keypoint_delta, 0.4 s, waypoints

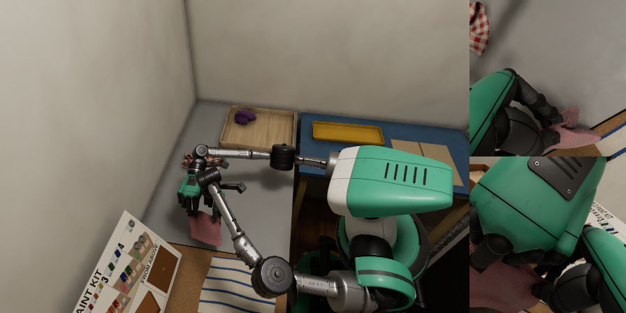R -152 919 579, -8 89 -46, -17 -46 -87, 3, tips 18 32 125, 25 52 126, 6 48 126, -10 43 56, -22 42 51. L -68 918 562, -9 89 -45, -16 -46 -87, 3, tips 11 -30 125, 24 -47 125, 7 -48 124, -10 -43 56, -22 -42 51. Base. Camera 1861, 0 73 68, 100 0 0

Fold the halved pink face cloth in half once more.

R510522552498498495500502503t501537483i494482492m498482489r499500500l500500500 L509522554500500501499496493t508461483i493515493m498513492r500501500l501501501 B500500500
